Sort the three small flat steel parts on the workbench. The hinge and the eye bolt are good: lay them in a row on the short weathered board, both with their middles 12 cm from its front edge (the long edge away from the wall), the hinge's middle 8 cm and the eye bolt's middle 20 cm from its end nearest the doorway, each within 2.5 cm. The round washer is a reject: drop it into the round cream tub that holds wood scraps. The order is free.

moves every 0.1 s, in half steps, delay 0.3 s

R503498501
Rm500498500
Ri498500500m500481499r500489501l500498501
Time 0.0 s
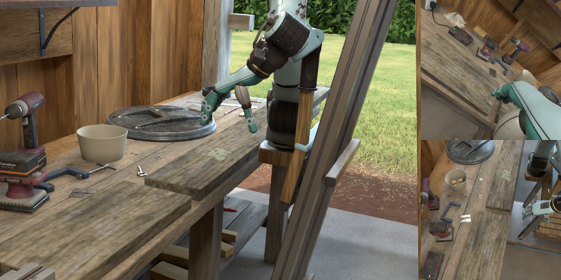C517 R511574528500600500410500543096t515488623i521606624m504606625r487607622l472604602e551500610

Ri496500500m500456485r500458494l502476507
Ri495500500m502445462r502437467l506446496
Rm502460457r503450448l507440468
Ri498500500m502483470l505463455
Rl501490465
Rm500499494l500500486
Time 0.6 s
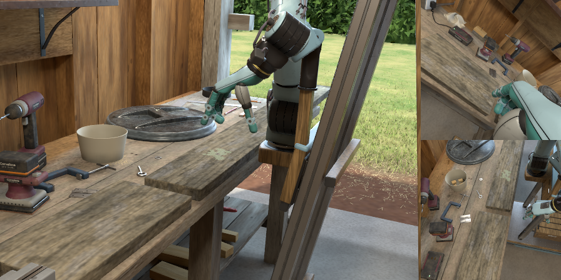C517 R511574528500600500410500543073t515488623i516604624m505547590r489542590l477549597e551500610

Rm500500495r500501495l500501494
Re492500502
Re479502504
Re467504505
R500500500e458506505
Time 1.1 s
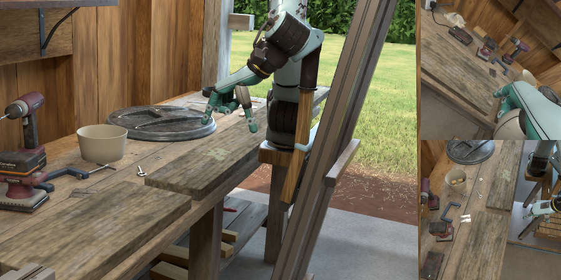C517 R511574528500600500410500543072t515488623i515605624m506543575r490540567l479539560e551500610

Re454508505
Re451510505
Re449512505
Re446514505
Re444516504
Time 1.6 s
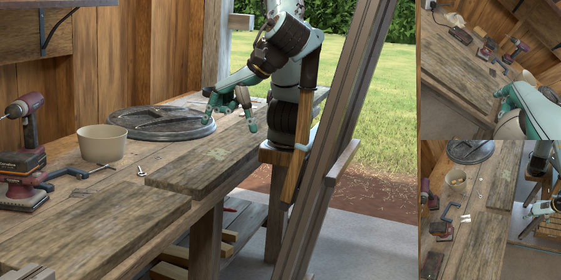C517 R511574528500600500410500543072t515488623i515606624m506543574r490540566l479539560e544501611

Re439520504
Re436522501
Re431526501
Re428532498
Re427536497
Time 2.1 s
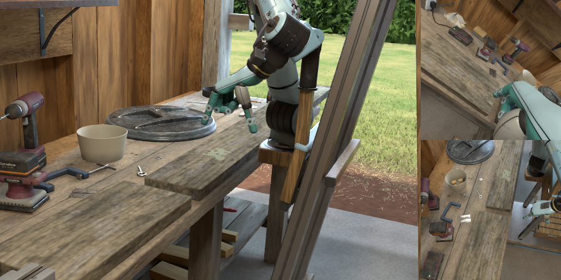C517 R511574528500600500410500543072t515488623i515606624m506543574r490540566l479539560e533504612

R497502513t500504501i500497501e438528506
R490508530t500507502i500493502e461510524
R482516558t500509501i500491501e481490552
R473526585t500510500i500490500e499474579
R465534609t500510499i500490497e512464599
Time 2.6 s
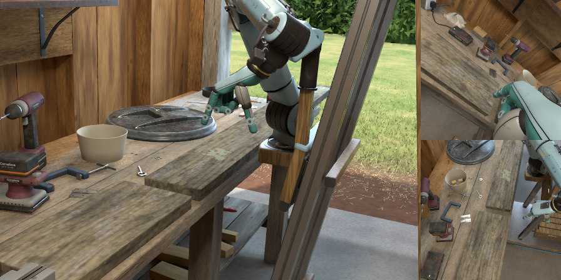C517 R511574528500600500410500543068t515490624i515604624m506543574r490540566l479539560e520509612

R462540624t500509494i500490492e524458611
R458544631t500510488i500490488e535458614
R458544635t500511484i500491485e543460613
R456546636t501509487i501491490e549466607
R456544636t501509493i501491495e567464598
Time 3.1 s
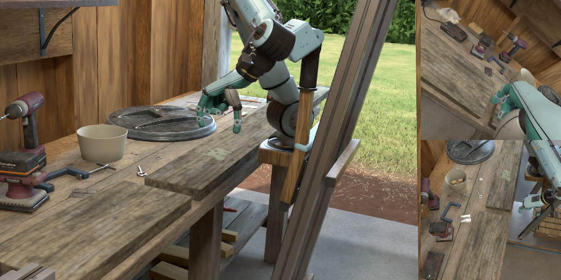C517 R504580546500600500410500543043t516506621i516585620m506543574r490540566l479539560e522503631

R456546636t501508498i501497499e569470593
R456544636t500504500i500496500e553482592
R456546636t500502500i500497500e523496598
R456546636t500501500e498510606
R456544636t500501500i500499500e483520614
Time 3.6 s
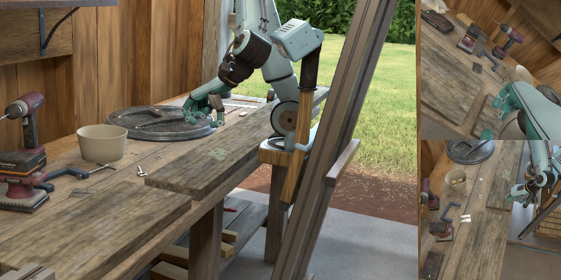C517 R495590575500600500409500543021t517522607i517573607m506543574r490540566l479539560e533497651

R456544634t500499500i500498500e480528620
R456544634t500503499i501495499m500500498r500500498l500500498e482534621
R456544634t500500499i500499500m500501500r500500499l501500500e490538622
R456544634t500501500i500502500m500500501r500500501e498540620
R457544633r500500501l500500501e506542618
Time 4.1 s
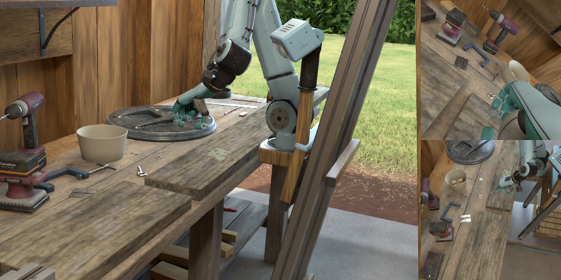C517 R487598599500600500410501543019t517522607i517569607m506543574r490540566l479539560e531500673

R458544635e513544614
R458546635e521548613
R457546633e525550608
R456546634
R456548632
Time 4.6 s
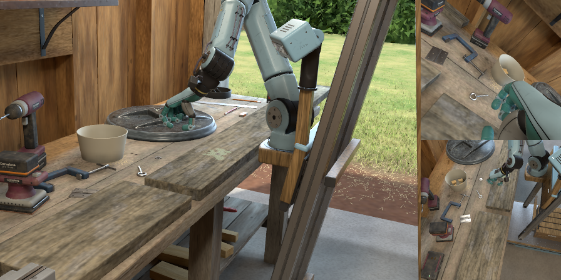C517 R478607625501600500409501543018t517524606i517570607m506543575r490540566l479539560e532509696

R456552632
R459560628
R460566625e523566585
R464578615
R466588602
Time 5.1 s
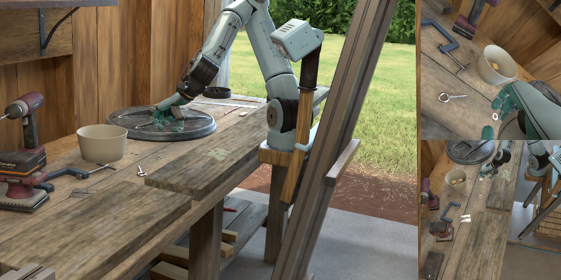C517 R469617651501600500410501543018t517524606i517570607m506543575r490540566l479539560e538519715

R476590577
R485584550
R494564523
R497538508
hold
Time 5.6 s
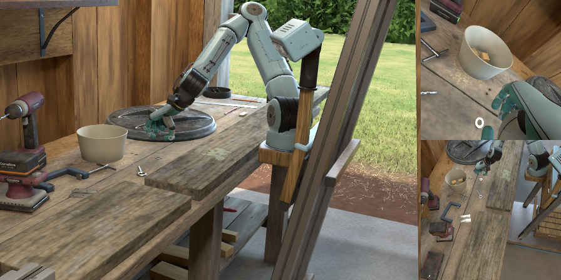C517 R462635672501600500410501543018t517524606i517570607m506543575r490540566l479539560e537533728

hold
hold
hold
hold
hold
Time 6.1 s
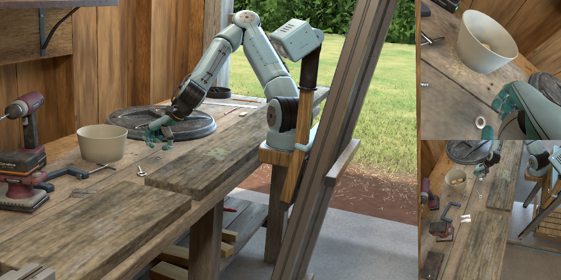C517 R461640674500600500410500543018t517524606i517570607m506543575r490540566l479539560e534537730

hold
R501496497
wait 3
R501502497
R503518496
R502536495
R502546495
R502546495
R502534495
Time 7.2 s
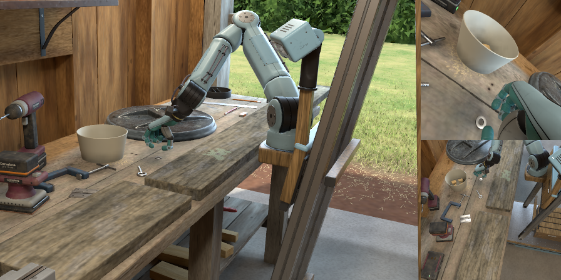C517 R461642673500600500410500543018t517524606i517570607m506543575r490540566l479539560e533539730

R501522497
R501514497
R501510497t501502500i500498501
Rt501505500i500496501
R502508499
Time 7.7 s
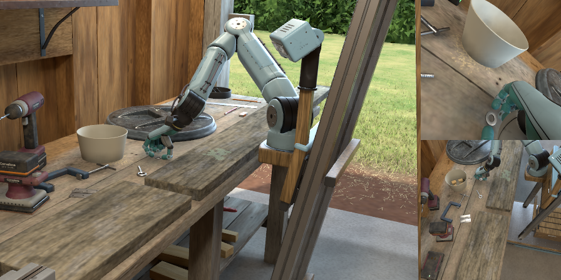C517 R461648673500600500410500543018t517524606i517570607m506543575r490540566l479539560e528544732

R502506499i500496501
Ri500496501
hold
Rt500502501i500496501
Rt500503501
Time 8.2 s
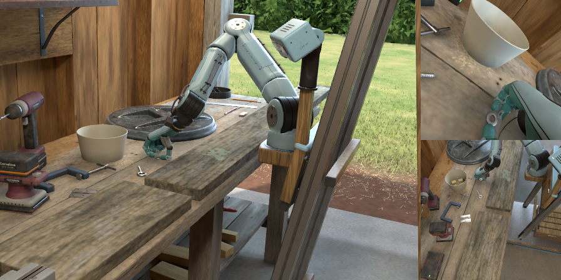C517 R461648673500600500410500543011t517528606i518565607m506543574r490540566l479539560e528544732

R504508498i500496501
Rt501500500i500499500
R504508498t500502499i500497499m500500498r500500498l500500499
Rt501505498i501495498m500500497r500500497l501500497
R504506498m500500497r500500497
Ri501494499m500500497r500500497l501501497
Rm500500497r500500497
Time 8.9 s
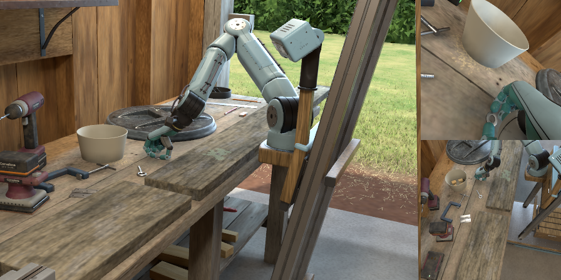C517 R461648673500600500410500543009t517530606i518564607m506543573r490540565l479539558e528544732

Rm500500497r500500497l500500498
Rm500500497r500500497l500500498
hold
Rm500500497r500501497l500501498
R502494499500498500500
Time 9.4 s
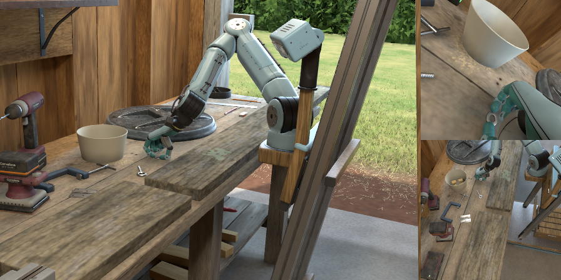C517 R461648673500600500410500543009t517530606i518564607m506543568r490540561l479540555e528544732

R502478499500494500500m500500497l500501498
R499456498500488500500t500505498i501493498m500501498r499501499
R492422497500480500500
R483396497500474500500
R464382496500470500500t500506498i501493497m500501499r500501499e578416463
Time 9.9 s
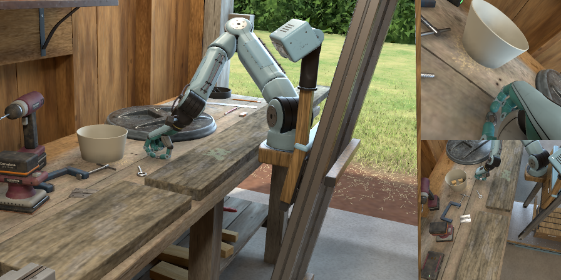C517 R461646673500600500408500540009t518530606i518564608m506544564r490541557l478541552e530542732

R443382493500468500500e558432464
R414396489500466500500e520460472
R393416487500466500500
R375442487498466501500
R366466487498466501500e422538501
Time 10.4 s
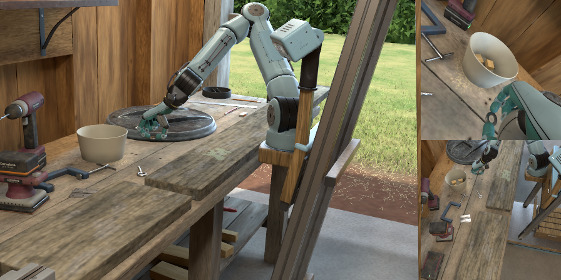C517 R451624672500600500402500520010t517529607i518563608m506545563r490542556l478541551e542528725

R360492488498466501500e403560508
R363514486500466500500e396576512
R379542487501466502500e399588513
R403564490501468502500
R436572494501476502500
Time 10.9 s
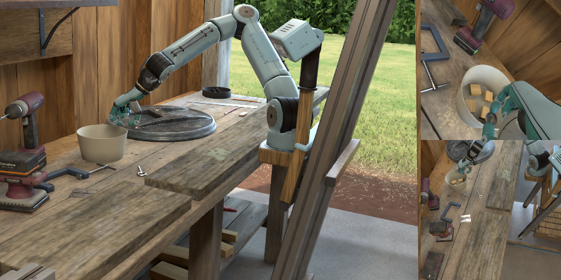C517 R427619670501600500400501499010t517529607i518563608m506545563r490542556l478541551e528535725

R464564496501484502500
R487544497
hold
hold
hold
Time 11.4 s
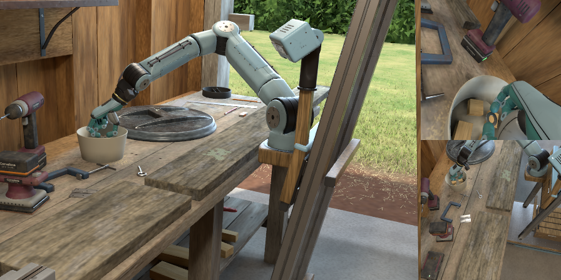C517 R414632668501600500401501484010t517529607i518563608m506545563r490542556l478541551e515548727

hold
R502498499
hold
Rt501506497r500501500
Rt500503499i500497499
Rt500499500i500500501r500499500
Ri500501500r500499500
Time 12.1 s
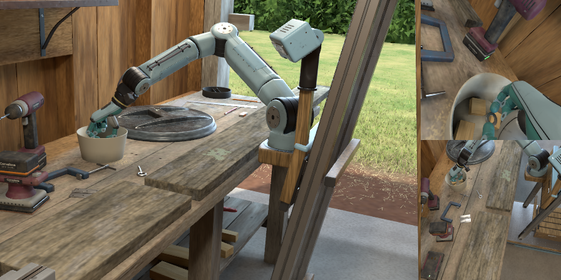C517 R414632669500600500401500483010t517529607i518563608m506545563r490542556l478541551e515548727

Rt500499500
Rt500497500i500504500m500499503r500499502l500499501
Rm500498507r500499504l501497503
Ri499503500m500498507l500498505
Rm500500507r500500506
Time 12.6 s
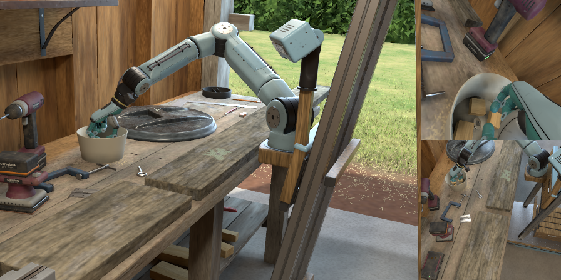C517 R414632669500600500401500483013t517527607i518566608m506544564r490541557l478541552e515548727

Rm500500505l501500503
Rr500500504l501500502
Rm500500502
Rr500500502l500500502
hold
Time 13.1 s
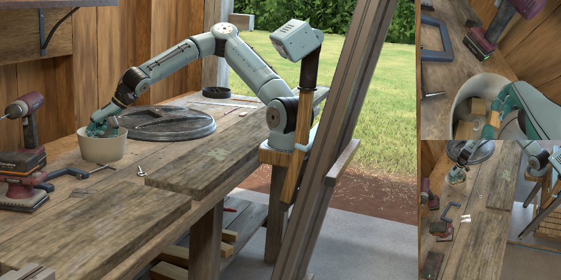C517 R414632669500600500401500483015t517526607i517568608m506543574r490540566l479539559e515548727

hold
R501480497500496500500
R504460494500494500500t500499500i500501500e513490503
R517434480500490500500t499495500i499505500e522476500
R534420465500488500500e532464497
R557428440500486500500t500496499e536452491
R576448419500486500500e533450486
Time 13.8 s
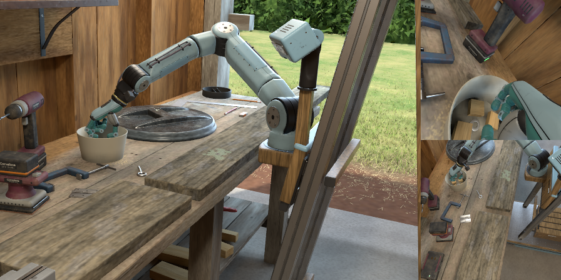C517 R415626667500600500402500480019t517523607i517571608m506543574r490541566l479539559e516547727

R591476405500484500500e524454481
R597498400500484500500e515464481
R598518397500484500500
R596530398499484498500
R594544401499486498500e479492481
